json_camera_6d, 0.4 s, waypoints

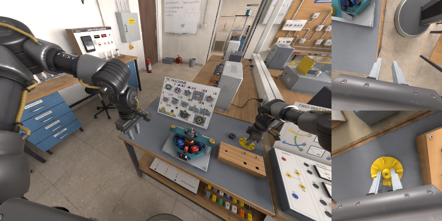R 529 202 709, 0 76 65, -58 53 -62, 22. L -145 109 513, 0 76 65, -51 55 -66, 29. Base. Camera 631, 0 -76 -65
{"right": {"position": [0.529, 0.202, 0.709], "rotation": [0.818, 0.372, -0.439, -0.575, 0.532, -0.621], "gripper": 0.022}, "left": {"position": [-0.145, 0.109, 0.513], "rotation": [0.860, 0.333, -0.387, -0.510, 0.554, -0.658], "gripper": 0.029}, "base": [0.000, 0.000, 0.000]}

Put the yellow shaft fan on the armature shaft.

{"right": {"position": [0.510, 0.168, 0.678], "rotation": [0.818, 0.372, -0.439, -0.575, 0.532, -0.621], "gripper": 0.000}, "left": {"position": [-0.145, 0.109, 0.513], "rotation": [0.860, 0.333, -0.387, -0.510, 0.554, -0.658], "gripper": 0.029}, "base": [0.000, 0.000, 0.000]}
